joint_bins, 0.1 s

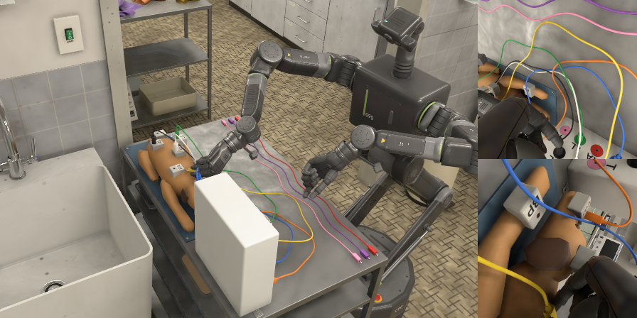R joints 112 25 -127 80 -143 44 -165, 718 -203 108, 63 -64 -44, 62 76 -21, 0, tips 14 35 124, 16 57 126, 6 44 68, -10 40 61, -21 40 55. L joints 125 47 -112 113 76 -49 -55, 556 161 194, 85 23 -46, 10 81 58, 10, tips 15 -29 124, 15 -65 125, 6 -43 74, -10 -40 66, -21 -39 59. Torso joints 241. Base. Camera 1389 915 1141, -48 -64 -60, -81 58 4

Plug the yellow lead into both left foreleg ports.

129 128 128 129 129 128 127 0 128 128 128 128 128 128 128 128 128 128 128 127 128 128 128 128 128 128 128 128 128 128 26 128 128 128 128 128 128 128 128 128 128 128 128 128 128 128 128 128 128 128
